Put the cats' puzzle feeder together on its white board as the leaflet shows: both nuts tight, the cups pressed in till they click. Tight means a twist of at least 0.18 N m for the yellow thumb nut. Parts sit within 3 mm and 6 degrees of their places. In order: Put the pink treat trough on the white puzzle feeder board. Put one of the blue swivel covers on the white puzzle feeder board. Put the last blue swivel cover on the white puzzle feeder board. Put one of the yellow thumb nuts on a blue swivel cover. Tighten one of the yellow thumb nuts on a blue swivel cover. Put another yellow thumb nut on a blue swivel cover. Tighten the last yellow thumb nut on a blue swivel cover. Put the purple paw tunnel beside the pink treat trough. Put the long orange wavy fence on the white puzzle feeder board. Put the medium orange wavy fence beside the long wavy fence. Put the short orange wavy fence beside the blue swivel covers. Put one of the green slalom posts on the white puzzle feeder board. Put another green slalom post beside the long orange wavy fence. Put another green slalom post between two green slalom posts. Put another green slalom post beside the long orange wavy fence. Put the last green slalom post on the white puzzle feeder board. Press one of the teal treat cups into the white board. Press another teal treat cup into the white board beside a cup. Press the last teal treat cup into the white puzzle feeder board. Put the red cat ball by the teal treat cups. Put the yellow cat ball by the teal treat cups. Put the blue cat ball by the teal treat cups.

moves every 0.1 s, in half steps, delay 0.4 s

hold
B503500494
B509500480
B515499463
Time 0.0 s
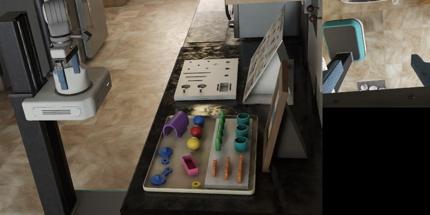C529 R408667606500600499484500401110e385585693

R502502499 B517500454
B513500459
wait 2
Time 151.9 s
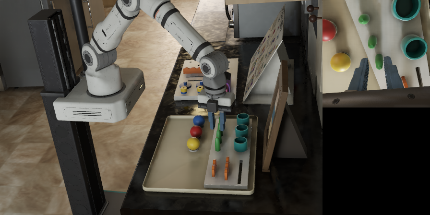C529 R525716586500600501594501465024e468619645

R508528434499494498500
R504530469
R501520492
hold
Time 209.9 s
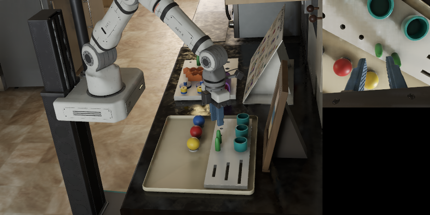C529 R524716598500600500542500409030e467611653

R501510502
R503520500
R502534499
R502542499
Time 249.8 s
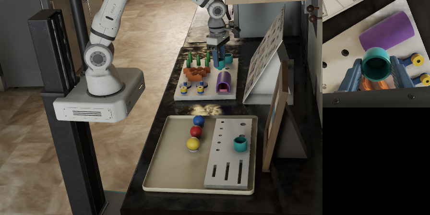C529 R537710712500600500445500416043e464595706

R530554583
R521560554
R512552526
R505534506
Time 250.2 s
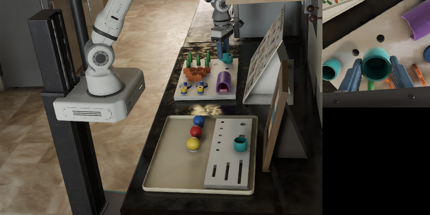C529 R544714734500600499444499417043e471601716

hold
hold
hold
R499502498
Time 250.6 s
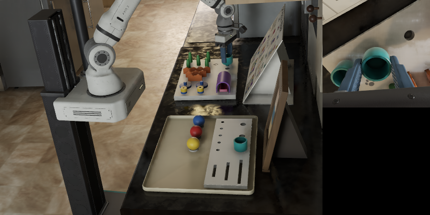C529 R547723742500600500444500417043e477606720

R497506500
R497510500
R498512501
R500512500
R500512500
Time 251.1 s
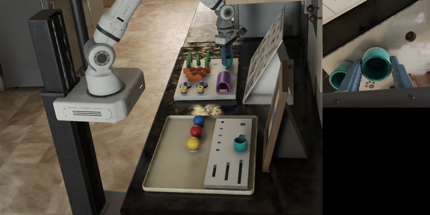C529 R547725742500600500444500417043e478607721

R500512500
R500512500
R500512500
R500510500
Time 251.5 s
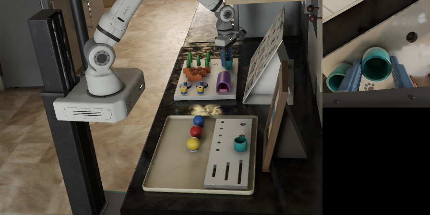C529 R547727742500600500444500417043e479608721

hold
hold
R500500500
hold
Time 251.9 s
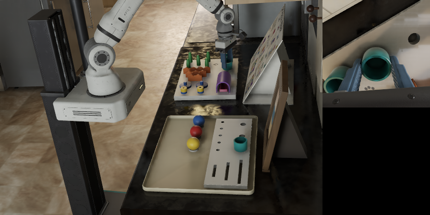C529 R547729742500600500444500417043e480609721

hold
hold
R500500500500500500514
R500500500500500500511
hold
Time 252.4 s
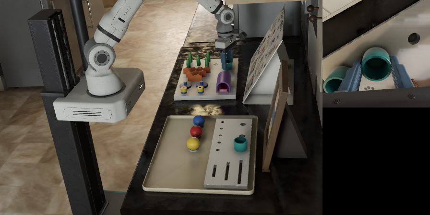C529 R547729742500600500444500417043e480609721

hold
hold
R500500500
R500496500
R502484499
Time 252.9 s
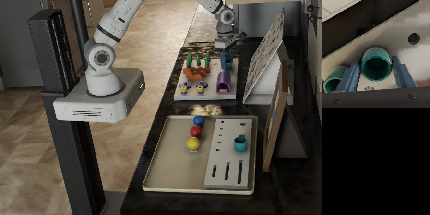C529 R547729742500600500444500417053e480609721

R500466497
R500436497
R500418487
R499416463
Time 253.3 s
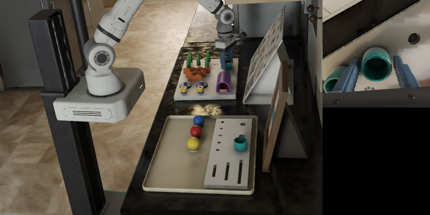C529 R547729742500600500444500417054e480609721

R498436434
R496464408500498500500
R496488392
R496502385500496500500
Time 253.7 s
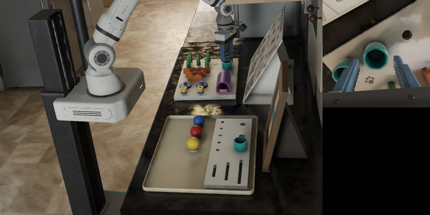C529 R547716740500600500444500417054e473603718

R496504385
R494504386498496501500
R497504387
R497506387498496501500
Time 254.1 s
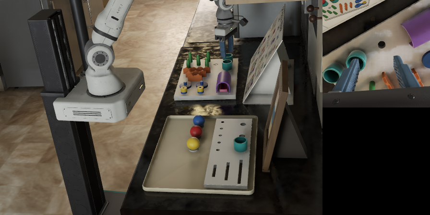C529 R546709724500600500445500416054e470599711

R496506385
R494504386499496498500
R494504386499496498500
R497504387
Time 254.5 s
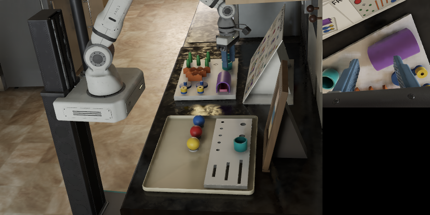C529 R545710701500600500447500415054e469598701

R497504387498496501500
R496504385
R494504386500496500500
R494506386
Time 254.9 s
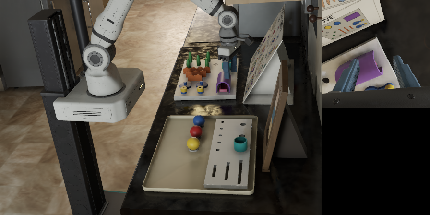C529 R544711675500600500450500414054e470600689

R496506385499496498500
R497504387497496500500
R497504387498496501500
R496504385
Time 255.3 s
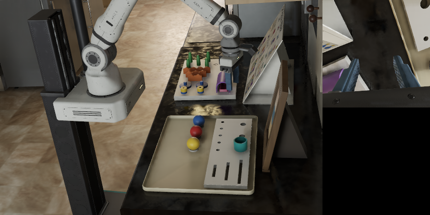C529 R544712652500600501452500412054e472603678

R496506385500496500500
R494504386499496498500
R496506388
R497508387499498498500
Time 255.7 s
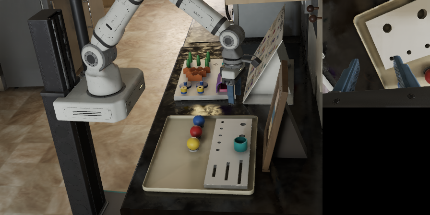C529 R543713631500600500454500411054e473607670

R497514390500496500500
R496520398
R496526418
R497530450497500500500
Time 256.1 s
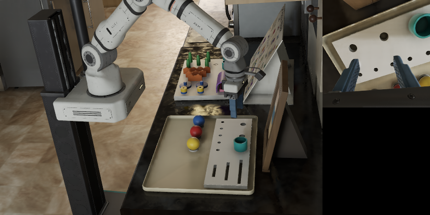C529 R542714608500600500456500410054e475615658

R500528480
hold
R500504500
hold
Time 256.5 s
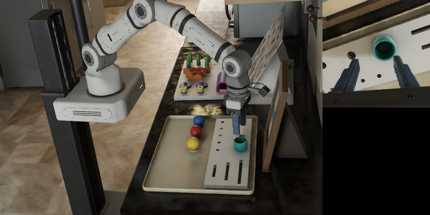C529 R541718588500600501457501410054e477627646

hold
R500500500500500500504
hold
hold
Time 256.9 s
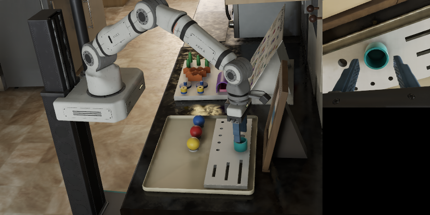C529 R541721585500600500457500409054e478629644

R498506501
R497514502
R497526502
R500536500
R500538500
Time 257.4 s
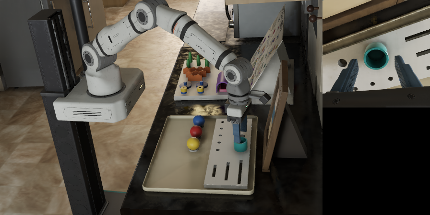C529 R541722585500600500458500409058e478629644

R500530500
R498516501
R498506501
hold
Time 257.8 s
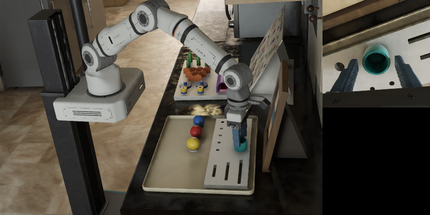C529 R541727585500600500458500409058e479631644

hold
R500500500500500500460
R500500500500500500460
R500498500500500500460
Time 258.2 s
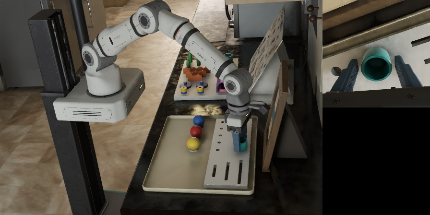C529 R541731585500600500458500409058e480633643

R500498500500500500460
R500498500500500500490
R500500500500500500490
R499496498500500500490
R499486498
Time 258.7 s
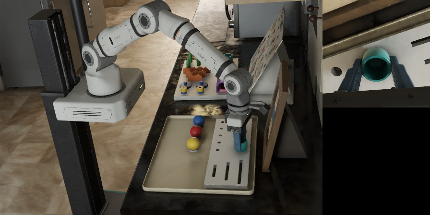C529 R541730585500600500458500409043e480633643

R498468501
R500444510
R501430524
R501432554500496500500
R501446582500492500500
